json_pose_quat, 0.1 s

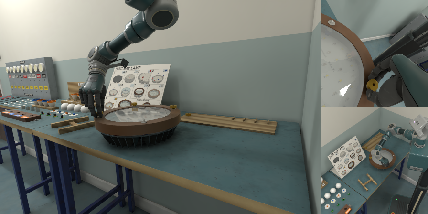R 334 -126 102, 0 0 -100, -99 -16 0, 18, tips 15 30 124, 24 63 125, 7 64 125, -10 40 64, -21 39 58. Base. Camera -259 -481 249, 96 21 -21, 21 -98 -5
{"arm": {"position": [0.334, -0.126, 0.102], "rotation": [0.002, 0.761, -0.649, 0.000], "gripper": 0.018, "thumb": [0.015, 0.030, 0.124], "index": [0.024, 0.063, 0.125], "middle": [0.007, 0.064, 0.125], "ring": [-0.010, 0.040, 0.064], "little": [-0.021, 0.039, 0.058]}, "base": [0.000, 0.000, 0.000]}

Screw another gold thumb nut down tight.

{"arm": {"position": [0.333, -0.127, 0.101], "rotation": [0.002, 0.577, -0.816, -0.001], "gripper": 0.003, "thumb": [0.016, 0.039, 0.121], "index": [0.023, 0.057, 0.124], "middle": [0.006, 0.058, 0.123], "ring": [-0.010, 0.040, 0.061], "little": [-0.020, 0.039, 0.056]}}
